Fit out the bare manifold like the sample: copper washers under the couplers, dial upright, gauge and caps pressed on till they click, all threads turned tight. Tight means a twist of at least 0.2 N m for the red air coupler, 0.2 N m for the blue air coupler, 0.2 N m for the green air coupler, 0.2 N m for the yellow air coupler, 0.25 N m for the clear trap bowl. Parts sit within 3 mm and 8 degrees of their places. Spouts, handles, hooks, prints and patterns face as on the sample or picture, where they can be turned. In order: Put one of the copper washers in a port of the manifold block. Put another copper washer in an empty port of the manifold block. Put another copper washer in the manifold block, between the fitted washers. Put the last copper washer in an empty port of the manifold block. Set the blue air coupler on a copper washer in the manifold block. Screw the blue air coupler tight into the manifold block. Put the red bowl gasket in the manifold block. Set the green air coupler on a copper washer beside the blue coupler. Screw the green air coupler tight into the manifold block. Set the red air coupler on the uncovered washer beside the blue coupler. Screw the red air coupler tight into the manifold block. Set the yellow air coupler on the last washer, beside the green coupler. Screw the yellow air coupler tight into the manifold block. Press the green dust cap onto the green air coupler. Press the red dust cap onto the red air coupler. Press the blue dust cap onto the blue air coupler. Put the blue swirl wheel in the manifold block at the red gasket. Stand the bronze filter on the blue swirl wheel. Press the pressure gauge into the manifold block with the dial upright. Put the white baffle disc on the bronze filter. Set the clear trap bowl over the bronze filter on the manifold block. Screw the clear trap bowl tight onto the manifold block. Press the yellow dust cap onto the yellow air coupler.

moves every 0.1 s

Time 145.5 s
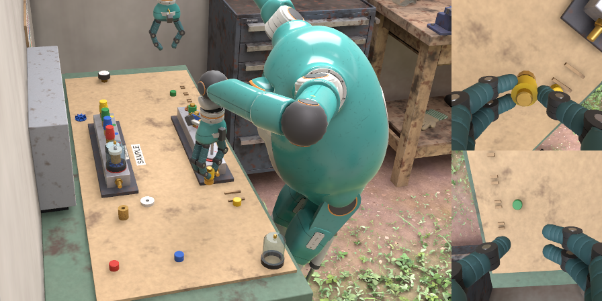C531 R459686739500600500404500472032t500475645i512524646m488524647e522625779 L501704579500600500560501580018t500518645i512483646m488482647e546638520

L488490550501457500500e444501519
L487492552501456500500e443498525
L487492553500455500500
L487493555500454500500
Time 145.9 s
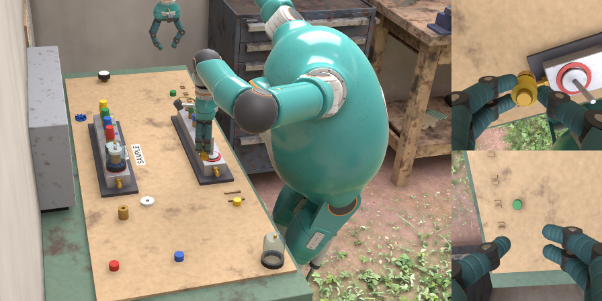C531 R459686739500600500404500472032t500475645i512524646m488524647e522625779 L497701599500600500508500600018t500518645i512483646m488482647e522637532

L487493555500454501500
L487492556500452501500e456488547
R500500500 L486492558501451501500e462485551
L486492559501451501500e468484554
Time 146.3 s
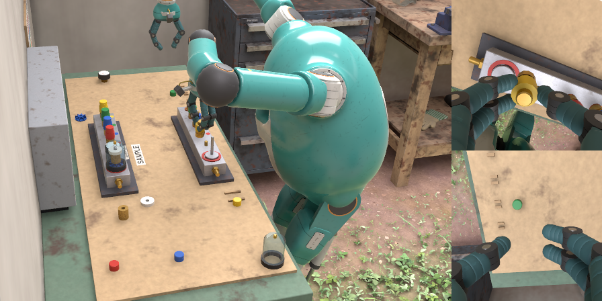C531 R459686739500600500404500472032t500475645i512524646m488524647e522625779 L492697627500600499435500576018t500518645i512483646m488482647e503633554

L486492559501451500500
L486492559501451500500
L486492558500451501500
L486493558500451501500
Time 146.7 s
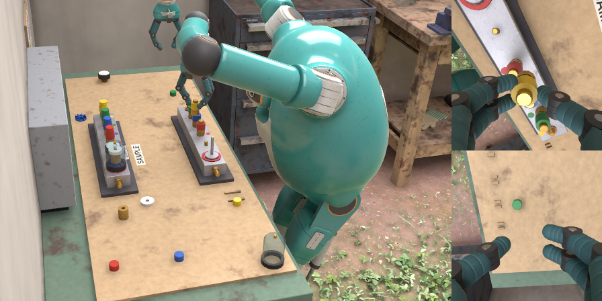C531 R459686739500600500404500472032t500475645i512524646m488524647e522625779 L487694653500600499401500513018t500518645i512483646m488482647e494627580

L487496558501452501500
L487500557501453501500
L487505554501456500500
L489514546501465500500
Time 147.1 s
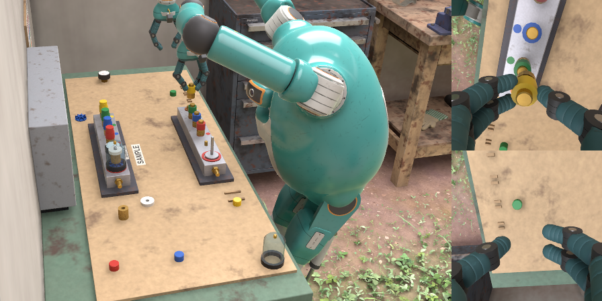C531 R459686739500600500404500472032t500475645i512524646m488524647e522625779 L483694678501600500416500446018t500518645i512483646m488482647e493625605

L491520534500476501500
L494523521500487501500
L497521509
L499513502
